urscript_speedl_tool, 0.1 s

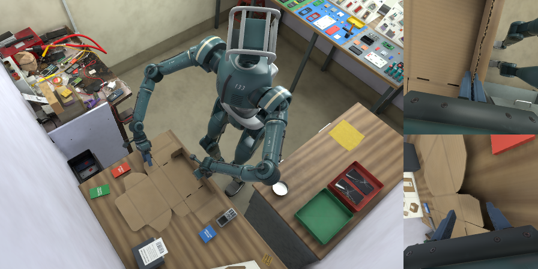R -264 1451 696, 25 75 -62, -47 65 60, 65. L 27 1440 624, -14 97 20, 79 -1 61, 2. Base. Camera 1503, 2 86 52, 100 -2 0

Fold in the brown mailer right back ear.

speedl(in_tool([-0.003, -0.033, 0.019, -0.08, 0.05, -0.05]), a=5) # right
rq_move(123) # right
speedl(in_tool([0.000, 0.005, 0.033, -0.06, -0.25, -0.01]), a=5) # left
rq_move(255) # left
set_base([0.000, 0.000, 0.00])
